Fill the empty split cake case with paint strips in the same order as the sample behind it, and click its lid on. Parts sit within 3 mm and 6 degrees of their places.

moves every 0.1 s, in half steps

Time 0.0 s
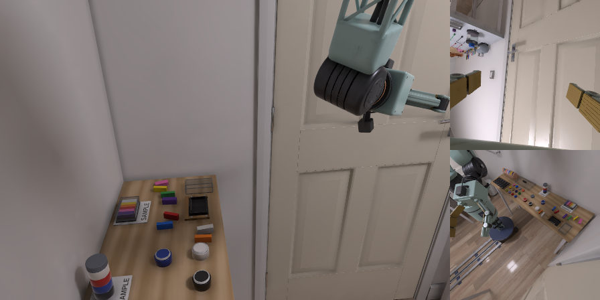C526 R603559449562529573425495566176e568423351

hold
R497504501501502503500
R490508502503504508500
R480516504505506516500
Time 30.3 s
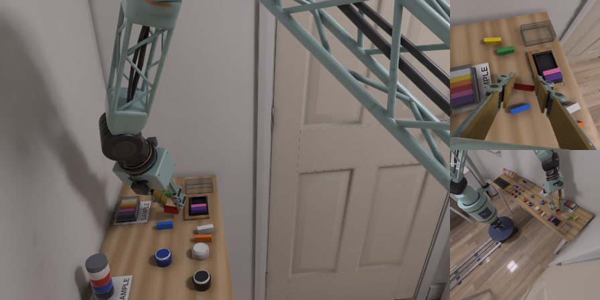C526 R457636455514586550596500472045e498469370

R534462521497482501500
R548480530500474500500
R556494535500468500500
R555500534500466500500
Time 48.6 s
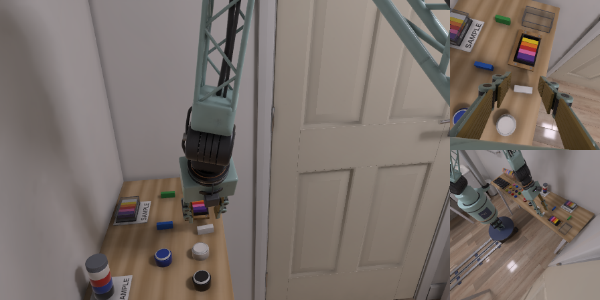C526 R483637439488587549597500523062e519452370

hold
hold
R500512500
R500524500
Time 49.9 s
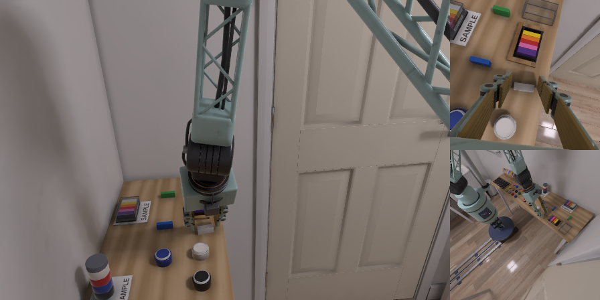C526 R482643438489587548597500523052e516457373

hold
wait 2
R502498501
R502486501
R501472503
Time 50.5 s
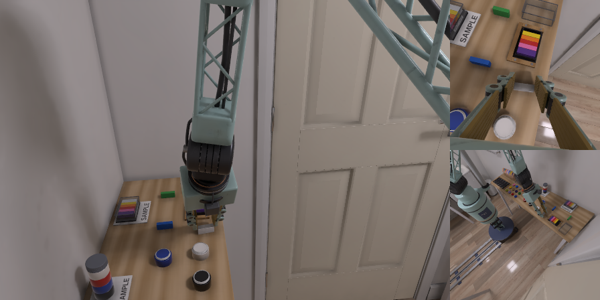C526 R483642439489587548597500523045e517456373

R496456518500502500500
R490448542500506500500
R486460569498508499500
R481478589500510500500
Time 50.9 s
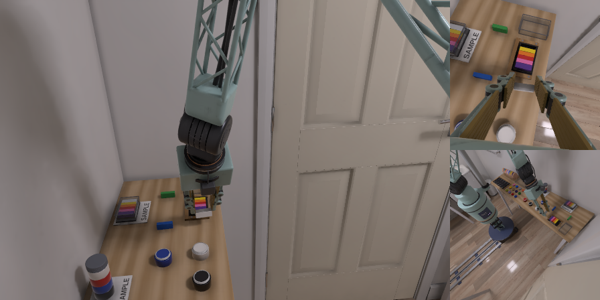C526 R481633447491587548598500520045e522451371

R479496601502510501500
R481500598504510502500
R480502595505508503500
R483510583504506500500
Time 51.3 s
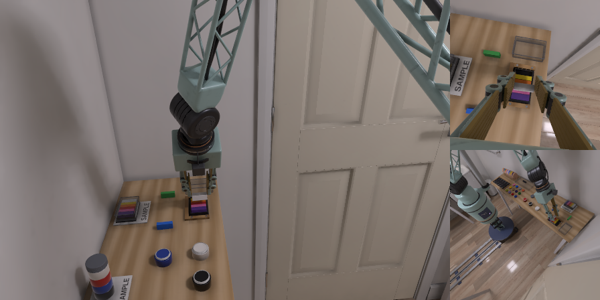C526 R477633467494588547599500513045e521458380

R487514558504506500500
R493518532
R497510514
hold
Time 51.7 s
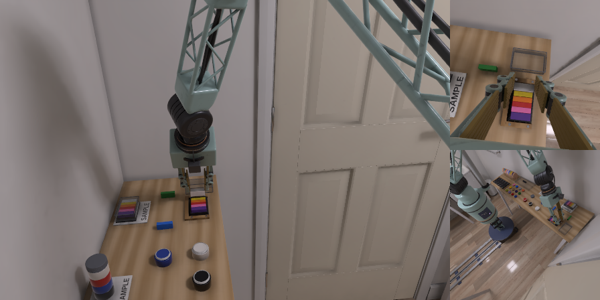C526 R475636476495587549600500510045e519463385

hold
hold
hold
hold
R500502500
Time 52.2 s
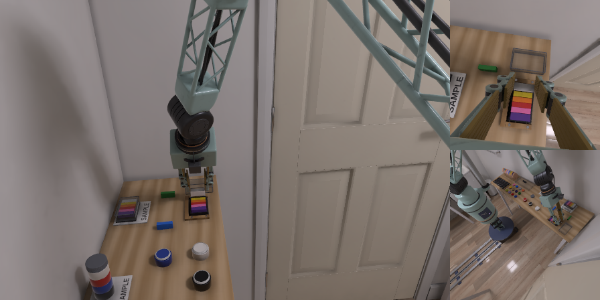C526 R475636476495587549599500510045e519463385

R500506500
R500510500
R500512500
R500512500
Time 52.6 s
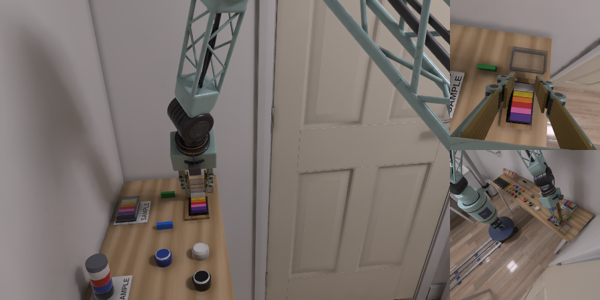C526 R475638476495587549599500510045e518465386

R500510500
R500510500
R500510500
R500512500
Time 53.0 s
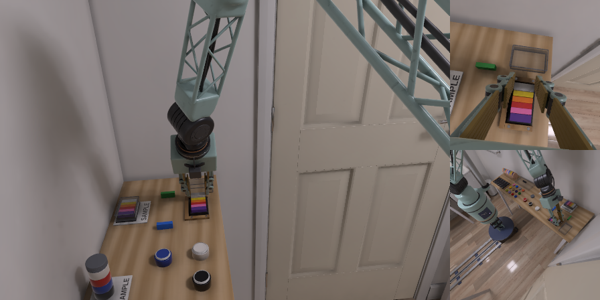C526 R475640476495587549599500510045e518466386

R500512500
R500508500
hold
R501500498
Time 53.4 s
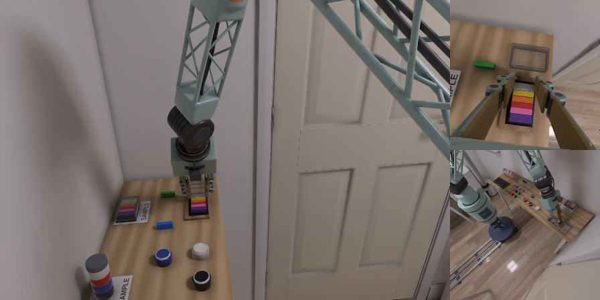C526 R475642476495587549599500510045e517467387

hold
hold
R500500500500500500540
R500500500500500500540
R500500500500500500540
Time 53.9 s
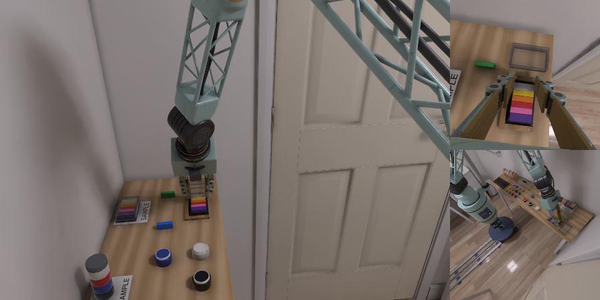C526 R475642475495587549599500510045e517467387

R500500500500500500540
R499500502500500500540
R499500502500500500540
R500502500500500500540
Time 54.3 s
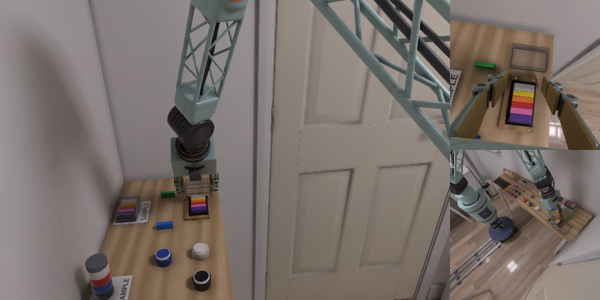C526 R475642476495587549599500510084e517467387

R501500498500500500533
R500500500
hold
R500494500
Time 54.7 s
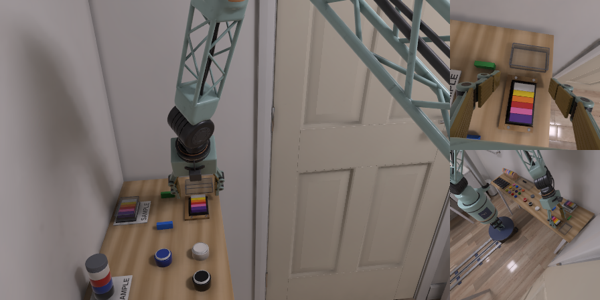C526 R475642476495587549599500510110e517467387

R502480501
R502468510498500499500
R500468527496500500500
R498472539494502499500
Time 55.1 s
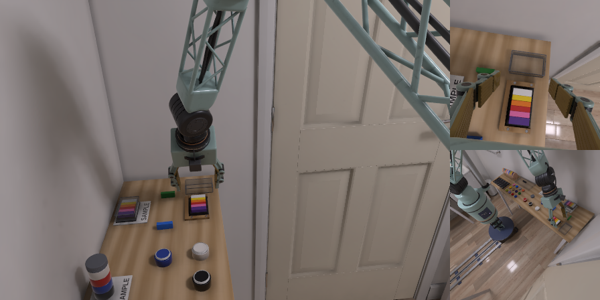C526 R475636479495588548600500510110e520465386

R498480548494502499500
R498492555491500500500
R498504559491500500500
R497514547
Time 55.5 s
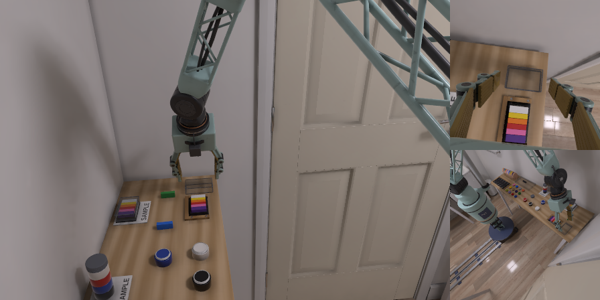C526 R475635491497591542600499509110e522468392

R497520528497500501500
R501514512
R502506505
hold
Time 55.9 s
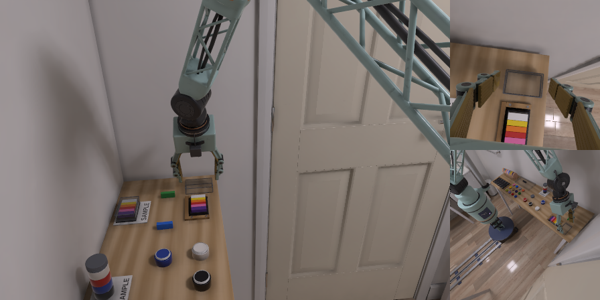C526 R474638493496591541600500509110e522471395

hold
R498508504
R499516506500498500500
R498522508
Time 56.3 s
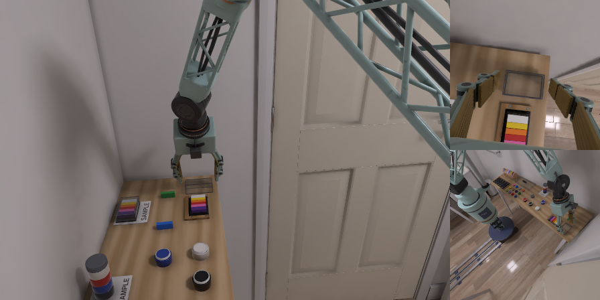C526 R474640494496591541600500510110e522473396

R499520506
R499520502
R500518500
R500510500
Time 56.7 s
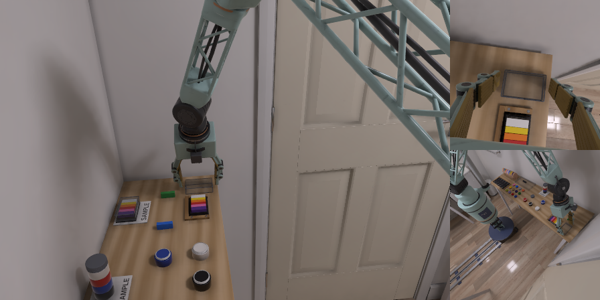C526 R474644495496591541600500510110e521476398

hold
hold
R500500500500500500479
hold
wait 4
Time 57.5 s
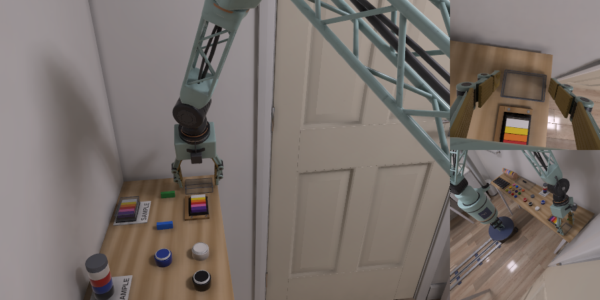C526 R474644495496591541600500510105e521476398

hold
hold
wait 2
R500498500500500500494
R500484500
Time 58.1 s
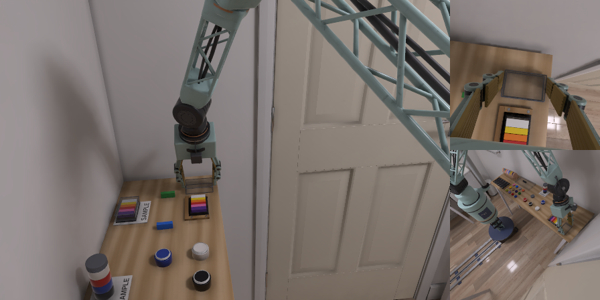C526 R474644495496591541600500510094e521476398

R501468498500498500500
R500456491500492500500
R500456487498486499500
R501466485495478497500
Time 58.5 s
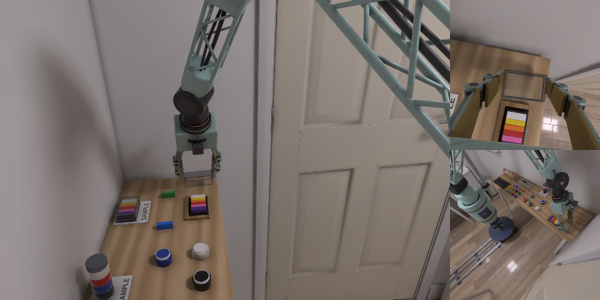C526 R474635493493591541598499517094e524470395

R501482485493472496500
R501494485493468496500
R502494483494468499500
R503494481494468499500
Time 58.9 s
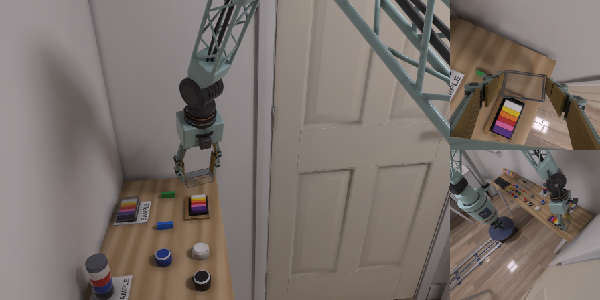C526 R474633489487593535592498540094e528466394

R502496479492466498500
R500496478493466496500
R501496480493466496500
R501498480492464498500
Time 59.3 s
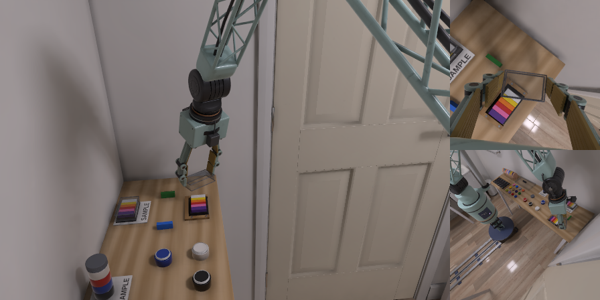C526 R475632485482595527579498561094e531464395

R501498480492462498500
R501498480494462499500
R499498479497464501500
R500500478498464504500
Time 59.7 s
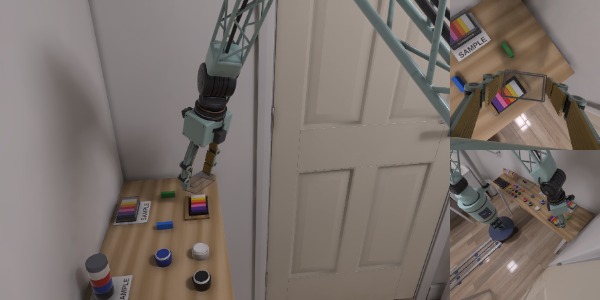C526 R474632480476595518559499581094e534464396

R503502477499462506500
R503502477501462507500
R503504477501464507500
R502504474499464506500
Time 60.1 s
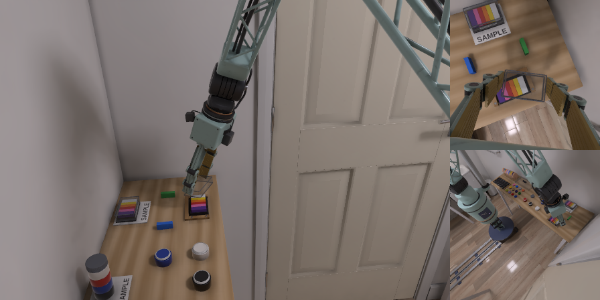C526 R475632475468594512535500594094e538463397

R502504474499464506500
R503506472501462507500
R502508474501462507500
R500510478501464507500
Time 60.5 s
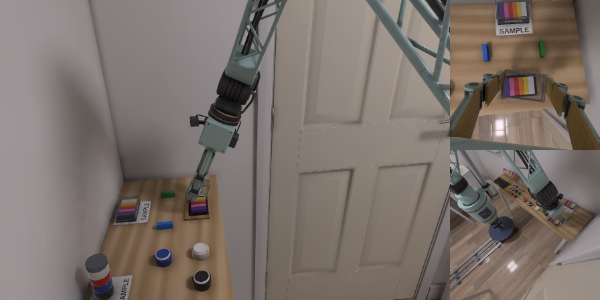C526 R475633469462592503509500600094e541464399

R502510483499466506500
R502510487499472506500
R502514492500482504500
R500514496499492502500
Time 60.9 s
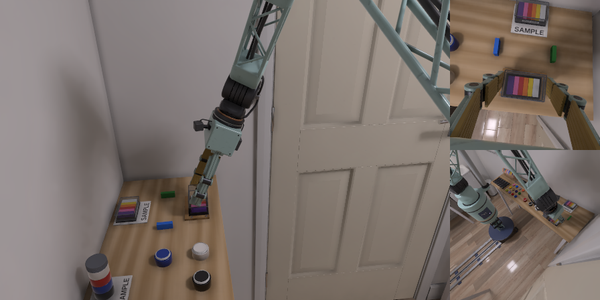C526 R475636467459591496491500600094e542467403

R499510497
R500502500
hold
hold
R500504500502500501490
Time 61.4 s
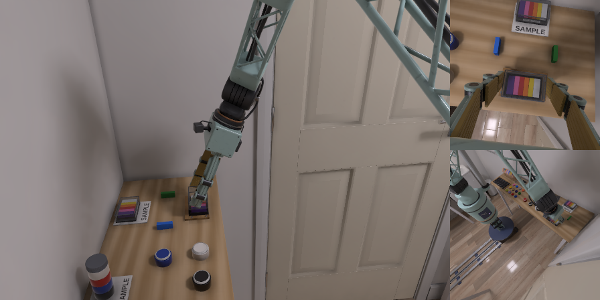C526 R475637467459591496490500600094e542468404

R500508500
R500512500
R500514500
R500514500
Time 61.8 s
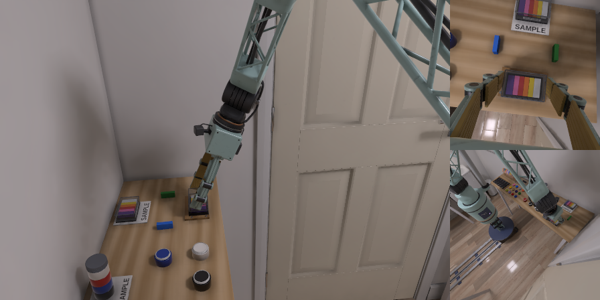C526 R475639467458591496490500600093e542469405

R500512500
R501510498
R501508498
R500508500
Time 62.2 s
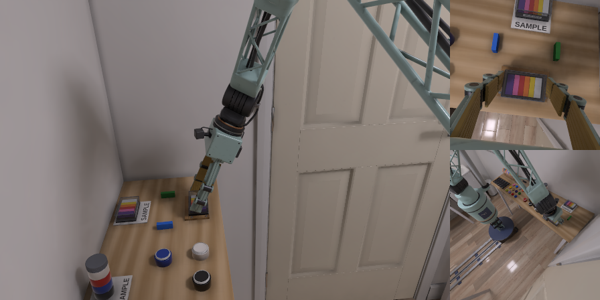C526 R475641467458591496490500600093e541470406

R502510501
R502512501
R500512500
R500514500
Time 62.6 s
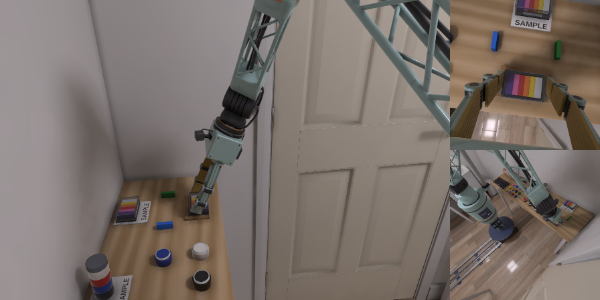C526 R475643467458591496490500600093e541472406

R500518500
R500522500
R500526500
hold
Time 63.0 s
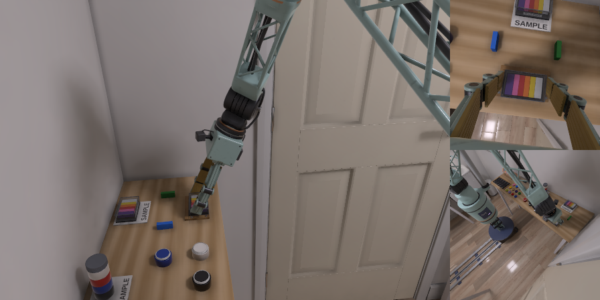C526 R475643467457590496490500600094e541472407

R500524500500500496500
R500524500
hold
R500522500
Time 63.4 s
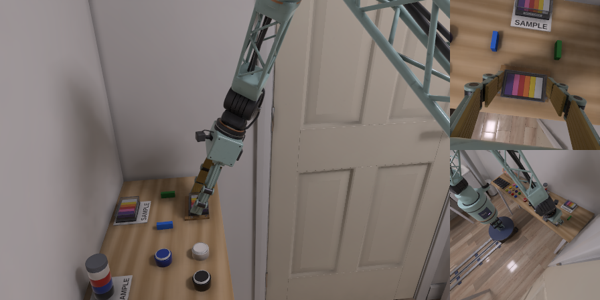C526 R475643467457590496490500600094e541472407

R500516500
R500506500
R500498500
R500490500
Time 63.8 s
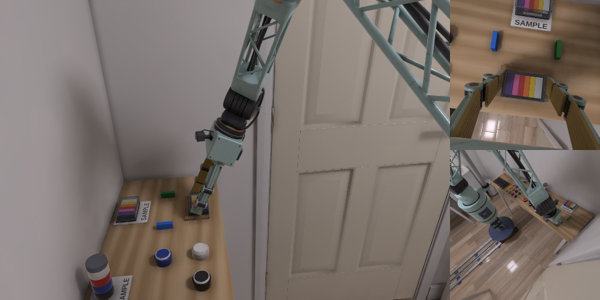C526 R476643467458591496490500600093e541472407

hold
hold
R500498500
hold
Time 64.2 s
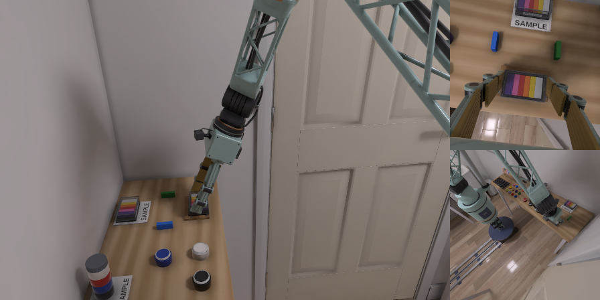C526 R475642467459591496490500600093e541471406

hold
hold
R500504500
R500506500
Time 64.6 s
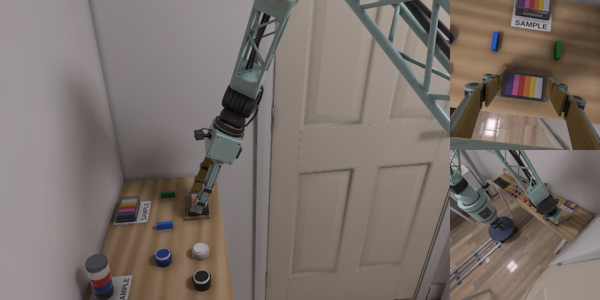C526 R475643467459591496490500600093e541471406

R500506500
R500504500
hold
R500502500
hold
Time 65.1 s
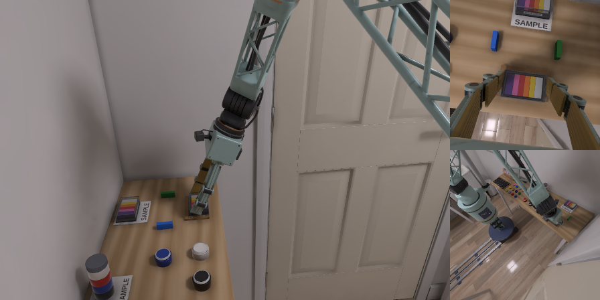C526 R475643467458591496490500600093e541472407

hold
R500502500500500500520
hold
hold
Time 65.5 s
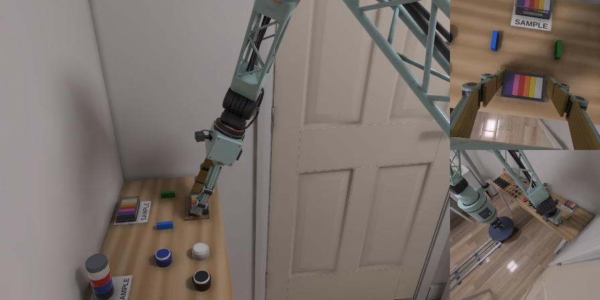C526 R475644467458591496490500600105e541472407

hold
hold
hold
R500492500
R500476500
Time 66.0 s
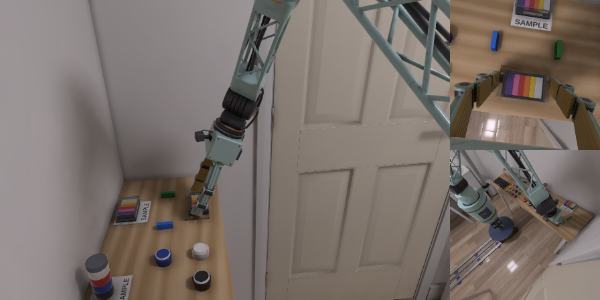C526 R475643467458591496490500600114e541472406

R509454500
R523430503
R538418503
R549418504
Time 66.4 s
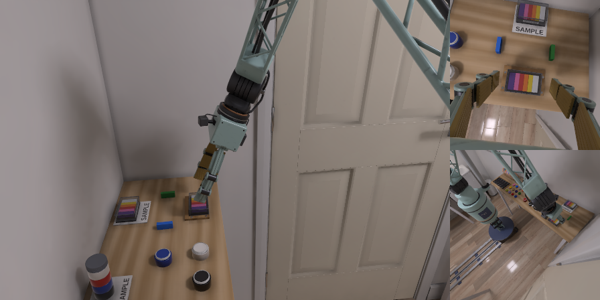C526 R480630467458591497491499600114e546463401

R547434503
R536454504
R521476503
R508492502
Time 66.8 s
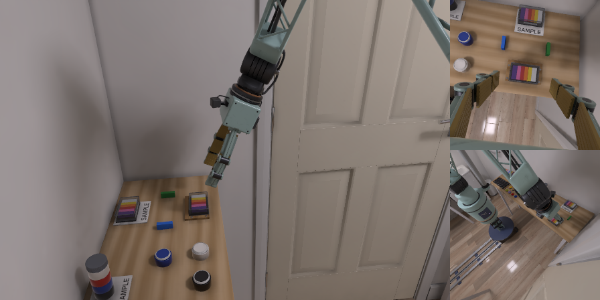C526 R488619468458591497491499600114e553456396

hold
R500500500
hold
R500500500
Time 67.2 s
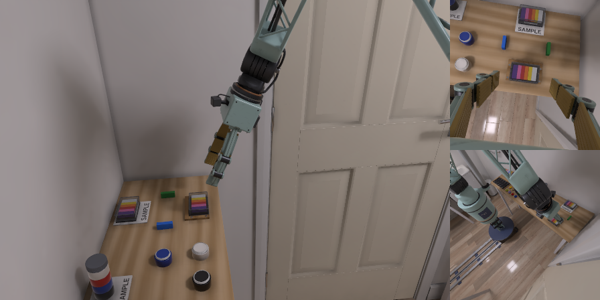C526 R488618468458591496490500600114e553456396

hold
hold
hold
hold
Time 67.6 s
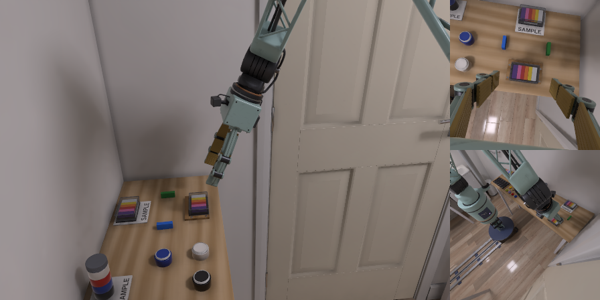C526 R488619468458591496490500600114e553456396

hold
hold
hold
hold
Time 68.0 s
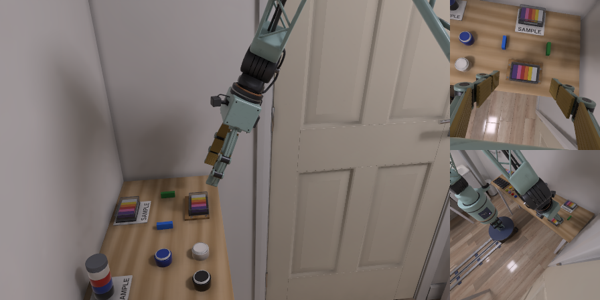C526 R488619468458591496490500600114e553456396

done
